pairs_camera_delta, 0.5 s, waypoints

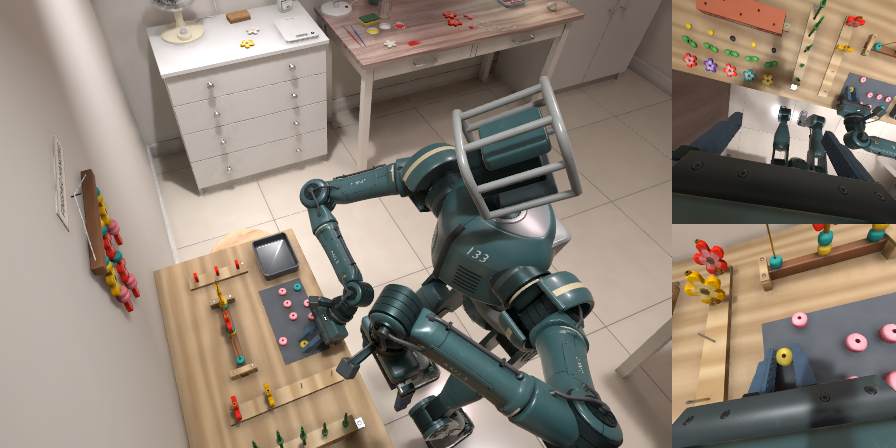R -81 311 1243, -65 67 36, -39 -70 60, 22. L 83 258 828, 0 65 76, -41 -69 59, 110. Base. Camera 1165, 0 -65 -76

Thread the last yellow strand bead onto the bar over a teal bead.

R: position x=-28 y=-31 z=-50 rotation rx=+0.0 ry=+0.1 rz=-0.1 grip=-6 | L: position x=+0 y=+0 z=+0 | base forward=+0 left=+0 turn_left=+0.0
